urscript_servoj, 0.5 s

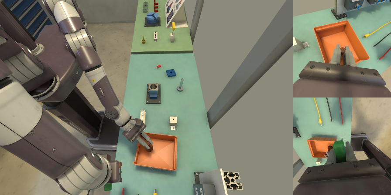R joints 45 25 30 94 0 31 -142, 336 -462 1093, 0 0 -100, -99 -13 0, 24. L joints -59 71 39 33 -120 20 -43, 442 -327 951, 61 -45 -65, -60 -80 -1, 15. Torso joints 903. Base. Camera 479 -482 1602, -7 53 -85, 100 4 -6
servoj([0.7781, 0.4338, 0.5266, 1.6413, -0.0014, 0.5398, -2.4826]) # right
rq_move(191) # right
servoj([-1.0372, 1.2384, 0.6757, 0.5829, -2.1018, 0.3539, -0.7588]) # left
rq_move(214) # left
set_torso([0.903])
set_base([0.000, 0.000, 0.0000])

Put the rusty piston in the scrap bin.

servoj([0.7790, 0.4391, 0.5246, 1.6357, -0.0008, 0.5436, -2.4840]) # right
rq_move(255) # right
servoj([-1.0377, 1.2903, 0.6458, 0.5580, -2.0949, 0.3517, -0.7655]) # left
rq_move(255) # left
